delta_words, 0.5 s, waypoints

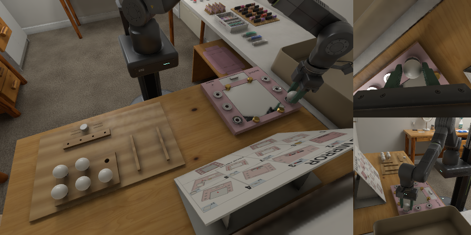R 443 491 456, 0 100 0, -20 0 -98, 44. Base. Camera 553, -2 81 59, 100 3 0

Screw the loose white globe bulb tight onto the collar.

R down 1 near 1 ccw 38 B500500500
